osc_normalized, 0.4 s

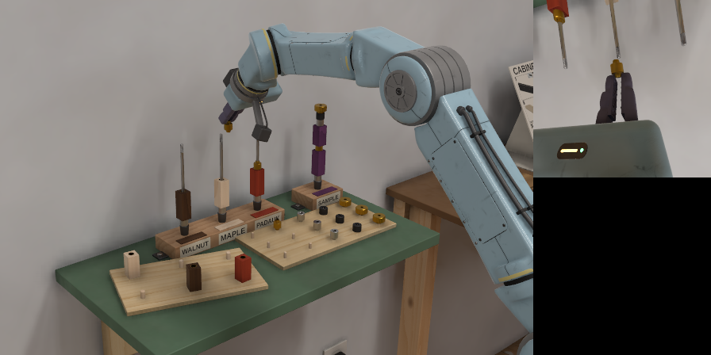R 796 -11 1135, 66 1 -75, -1 100 0, 7. Base. Camera -317 831 1598, 70 -60 -39, -64 -77 1

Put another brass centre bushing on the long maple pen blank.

[0.108, 0.008, 0.003, -0.002, 0.000, -0.008, 0.86, 0.000, 0.000, 0.000]
